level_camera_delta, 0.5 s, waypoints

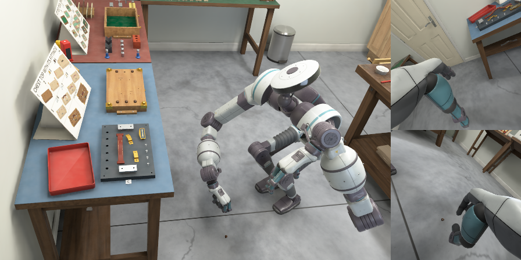R 323 1693 1312, 0 100 -1, 70 0 -72, 16, tips 24 33 133, 25 83 136, 9 54 93. L 450 1005 930, 0 100 0, 86 0 51, 119, tips 21 14 152, 30 -130 154, 6 -130 154. Base. Camera 1906, 6 64 77, 99 -10 0

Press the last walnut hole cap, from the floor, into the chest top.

R562588437499451500501t500500500i500500500m500500500 L500500500500500500500 B500500500
